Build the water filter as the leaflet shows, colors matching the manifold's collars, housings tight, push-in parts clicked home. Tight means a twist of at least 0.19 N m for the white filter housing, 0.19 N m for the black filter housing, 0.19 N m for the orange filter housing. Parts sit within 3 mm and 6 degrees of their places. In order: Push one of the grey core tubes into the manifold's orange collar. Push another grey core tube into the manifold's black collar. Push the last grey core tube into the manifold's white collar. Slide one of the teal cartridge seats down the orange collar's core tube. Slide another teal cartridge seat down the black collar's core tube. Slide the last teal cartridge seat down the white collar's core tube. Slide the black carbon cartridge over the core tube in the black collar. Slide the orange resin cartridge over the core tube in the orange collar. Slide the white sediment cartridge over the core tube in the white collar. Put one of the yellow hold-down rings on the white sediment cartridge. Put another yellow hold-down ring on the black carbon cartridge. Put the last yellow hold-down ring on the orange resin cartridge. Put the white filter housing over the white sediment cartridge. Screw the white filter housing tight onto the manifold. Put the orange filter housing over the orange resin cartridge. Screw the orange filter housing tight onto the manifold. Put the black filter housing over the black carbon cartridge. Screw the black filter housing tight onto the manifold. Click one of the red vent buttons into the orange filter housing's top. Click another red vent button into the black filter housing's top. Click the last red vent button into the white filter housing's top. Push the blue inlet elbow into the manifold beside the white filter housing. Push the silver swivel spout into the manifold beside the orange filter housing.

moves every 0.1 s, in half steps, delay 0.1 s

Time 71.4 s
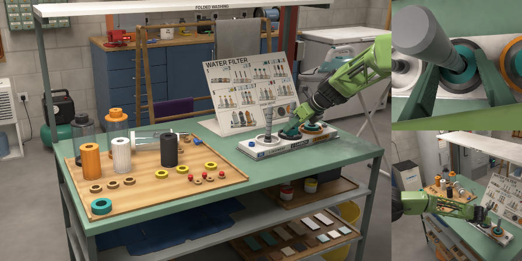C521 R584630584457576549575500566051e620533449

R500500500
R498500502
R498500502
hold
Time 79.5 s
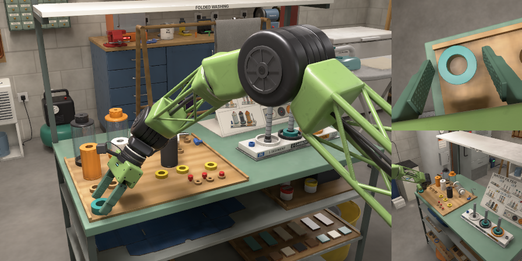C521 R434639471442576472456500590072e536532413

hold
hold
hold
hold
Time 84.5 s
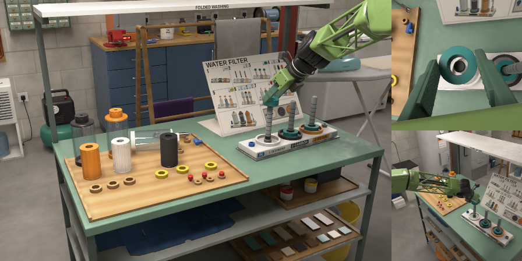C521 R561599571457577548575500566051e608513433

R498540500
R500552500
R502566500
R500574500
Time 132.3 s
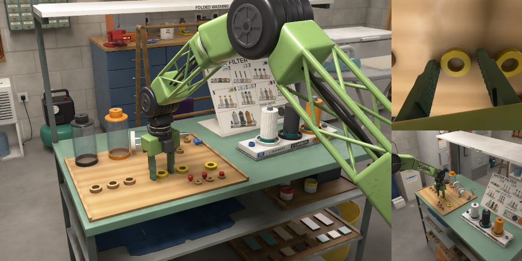C521 R473644518500600500575500566052e533519440

hold
hold
hold
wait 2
R500490500
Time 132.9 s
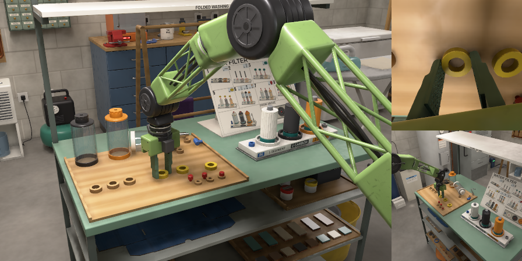C521 R473644518500600500575500566037e533519440

R504478502
R528460515500504500500
R552448531500510500500
R569436541500514500500
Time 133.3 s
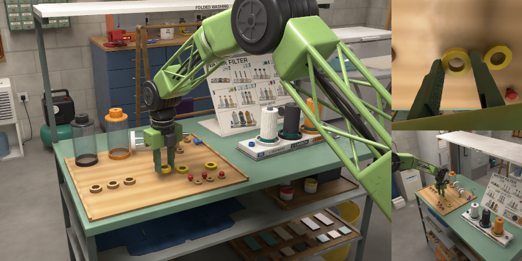C521 R477638520500600500577500564037e535516440

R575434542500514500500
R577432542500512500500
R577432542500512500500
R575434544500514498500
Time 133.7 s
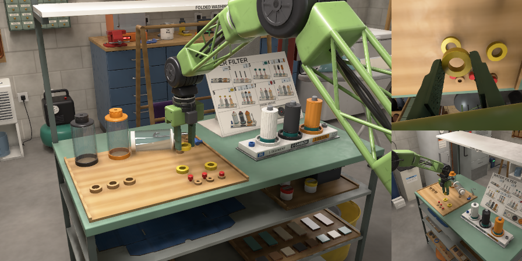C521 R493623529499600500583500556037e547509441

R575432544500514498500
R575432542500514500500
R575432542500514500500
R575432542500514500500
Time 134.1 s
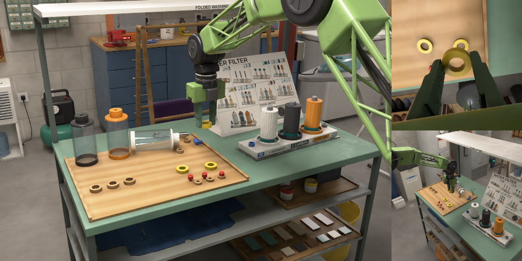C521 R509609538500600500588500547037e558504442

R575436544500512500500
R582456548500512500500
R586478551500514498500
R592496553500516498500
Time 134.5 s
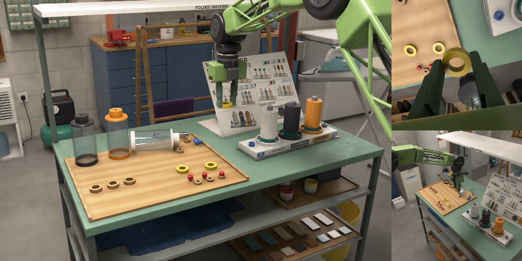C521 R526597548500600500592500539037e568502445

R594504554500516500500
R596508556500514500500
R596508554500514500500
R594508552500514500500
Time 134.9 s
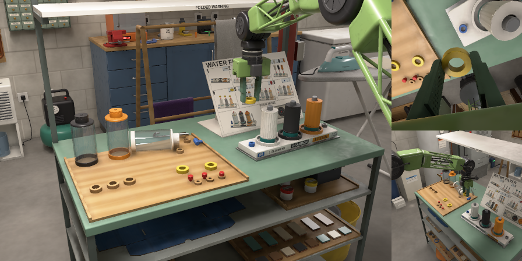C521 R548598561500600500596500527037e581506454

R590510551502514500500
R564520537502510498500
R534528520
R513522509500502500500
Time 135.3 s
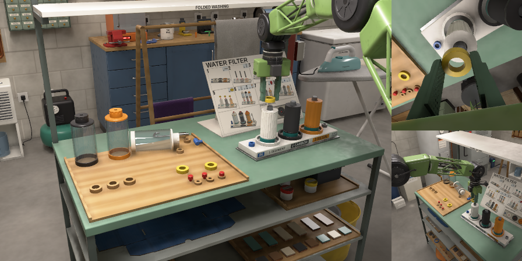C521 R562602569500600500598500520037e588511460

hold
hold
hold
R498502500
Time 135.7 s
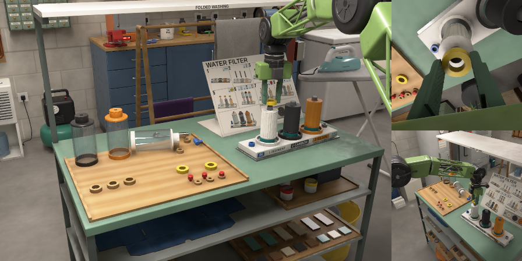C521 R563603569500600500598500519037e588511460

hold
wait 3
R500508500
R500514500
R500516500
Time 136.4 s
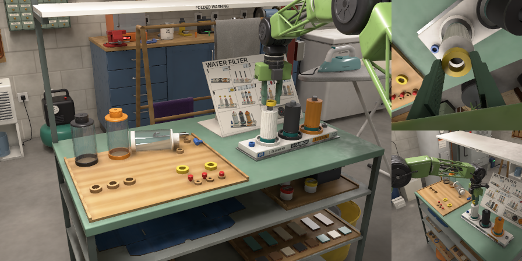C521 R563605569500600500598500519037e588511460

R500514500
R500514500
R500516500
hold
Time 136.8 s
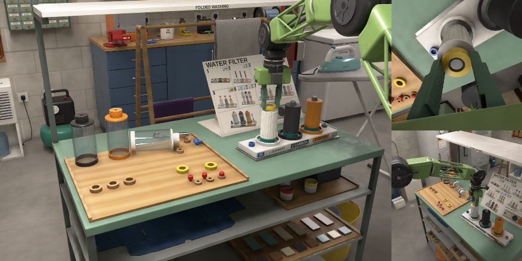C521 R563607569500600500598500519037e588512461

hold
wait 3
R502500500
hold
hold
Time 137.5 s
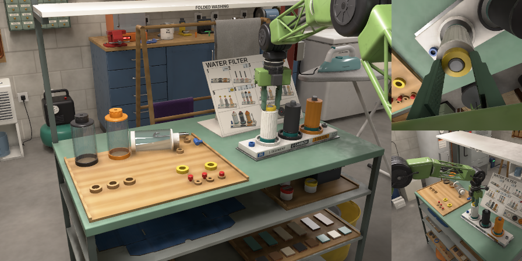C521 R563608569500600500598500519037e588512461

hold
R500500500500500500515
hold
hold
hold
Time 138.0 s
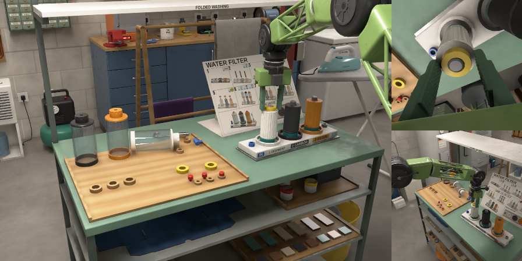C521 R563608569500600500598500519052e588512461

R500490500
R500470500
R485456490500498500503
R455454473500496500500
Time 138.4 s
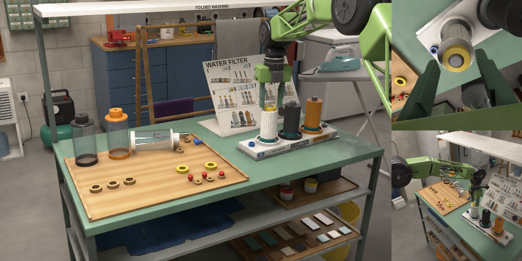C521 R563604569500600500598500519052e588511460

R429472459500492498500
R416502451500492498500
R412528449500492500500
R410540449500490500500
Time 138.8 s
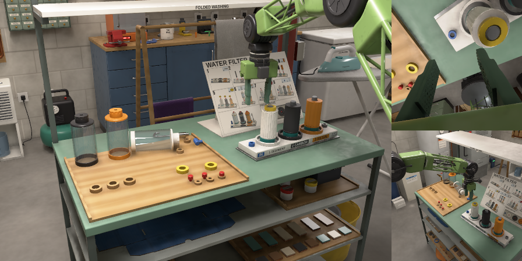C521 R545602559500600500597500525055e579506453

R414544449500490500500
R414548449500492500500
R414548449500492502500
R414548451500492502500
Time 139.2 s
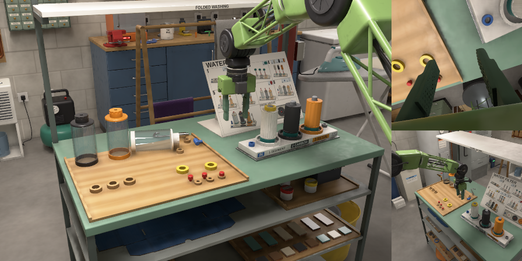C521 R527612548500600500595500532055e568505449

R416548451500492500500
R414548449498492500500
R414550449498490500500
R416548451500490500500
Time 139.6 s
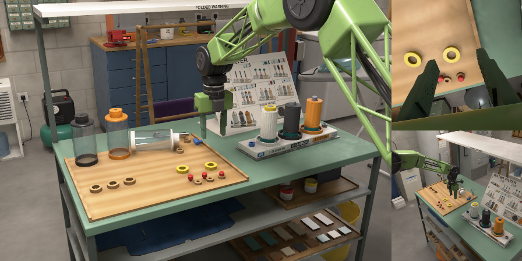C521 R509622537500600500593500538055e557508445

R414548451500492500500
R416548451500492500500
R431548461500494502500
R457546472500496502500
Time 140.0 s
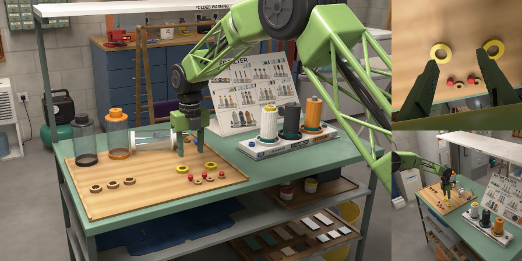C521 R491633527500600500590500543055e546512443

R478536486
R491516495
R498502500
hold
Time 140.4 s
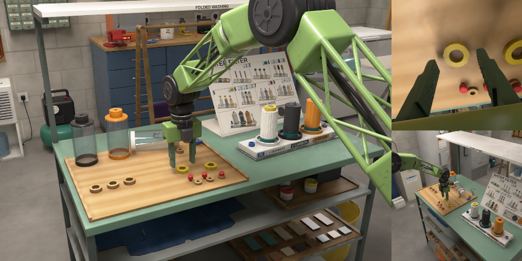C521 R489637525500600500590500544055e543514443

hold
R500514500
R500528500
R500532502
R500524500500498500500
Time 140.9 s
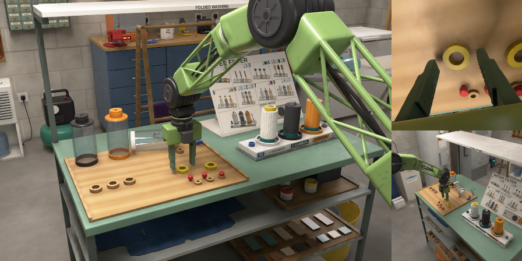C521 R489640525500600500590500544055e543515444

R500512500
R500504500
hold
R500502500500500500472
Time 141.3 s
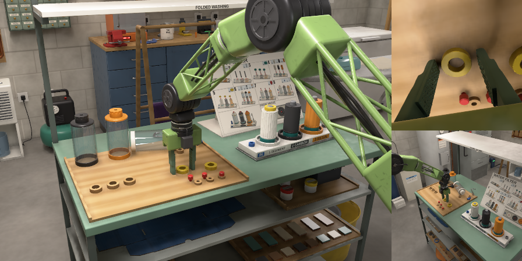C521 R489644525500600500590500544055e542516445

hold
R500500500
hold
hold
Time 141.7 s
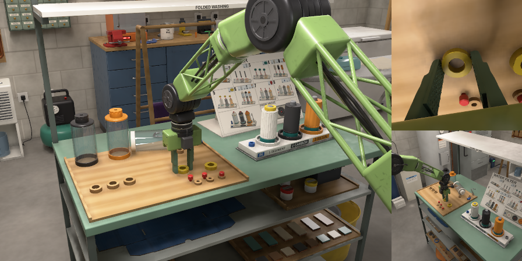C521 R489644525500600500590500544039e542517445

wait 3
R500490500
R504478504
R532464519500504500500
R562456536500506500500
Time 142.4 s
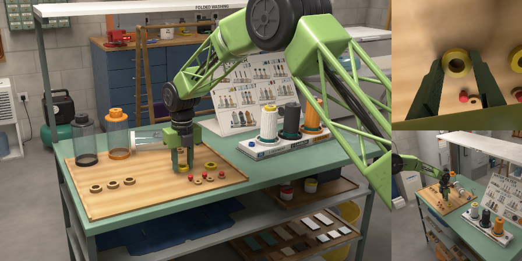C521 R490640526500600500590500544039e544514444

R581450546500506500500
R584446549500506500500
R586444551500508500500
R586444551500508498500
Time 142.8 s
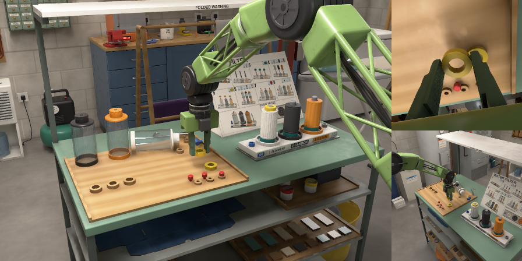C521 R504631534500600500592500540039e553511446

R586444549500506498500
R586444549500506500500
R588444551500508500500
R586444551500508500500
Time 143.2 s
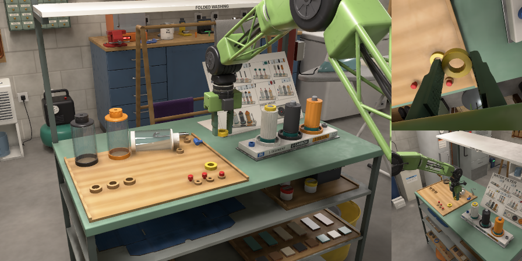C521 R525617546500600500594500535036e568507450

R584446551500506500500
R586444549500506500500
R586446551500508498500
R588446551500508498500
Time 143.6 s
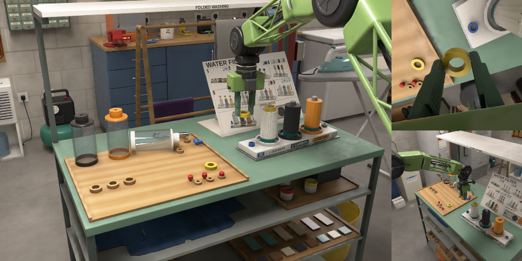C521 R543605557500600500595500530036e579506453

R588456553500506500500
R592470553500506500500
R594490554500508500500
R596504556500508500500
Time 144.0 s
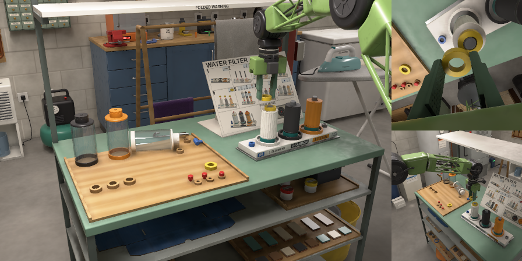C521 R560597567500600500597500525036e587509458

R597512558502506500500
R592514555502506498500
R569522539500506498500
R539532524
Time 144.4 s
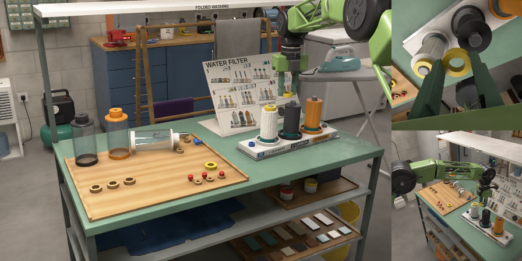C521 R583599580500600500598500520036e599518468

R515522508
R504506502502500500500
hold
hold
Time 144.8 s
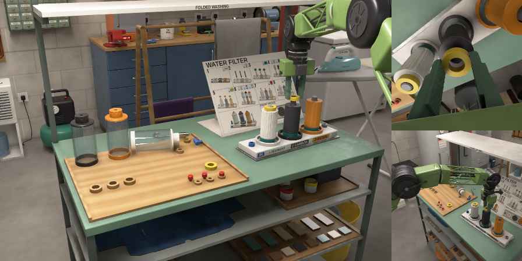C521 R586603582500600500598500519036e600520469

R498510502
R498514502
R500518502
R500516500
